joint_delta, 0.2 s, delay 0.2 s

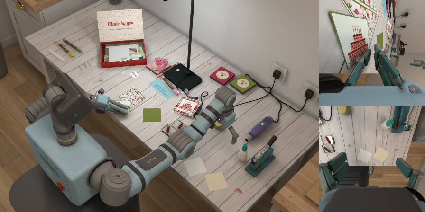R joints 75 0 42 0 -114 0, 570 -212 218, 6 0 -100, 0 -100 0, 120. L joints 4 36 73 -78 53 2, 465 296 20, 66 -62 -42, 24 -36 90, 13. Torso joints 304. Camera -310 -784 1527, 46 49 -75, 73 -69 0

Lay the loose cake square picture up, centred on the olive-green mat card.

R501500498500501500500 L474528500548498472500
